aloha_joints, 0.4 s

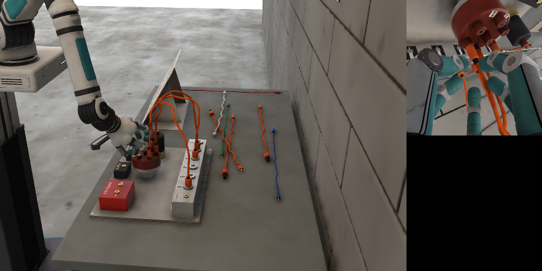R joints 39 48 112 64 52 -155, 509 -139 166, 36 62 -70, 34 61 71, 34, tips 0 -24 146, 22 -7 146, 15 20 146, -15 20 146, -22 -7 146. Torso joints 867. Base. Camera 851 -1468 832, -8 90 -42, 100 10 0
[0.684, 0.842, 1.951, 1.112, 0.903, -2.708, 0.21, 0.000, -0.024, 0.146, 0.022, -0.007, 0.146, 0.015, 0.020, 0.146, -0.015, 0.020, 0.146, -0.022, -0.007, 0.146, 0.867, 0.000, 0.000, 0.000]

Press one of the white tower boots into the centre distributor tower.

[0.690, 0.776, 1.978, 1.075, 0.905, -2.674, 0.19, 0.000, -0.023, 0.146, 0.021, -0.007, 0.145, 0.012, 0.017, 0.146, -0.013, 0.018, 0.145, -0.021, -0.007, 0.146, 0.867, 0.000, 0.000, 0.000]
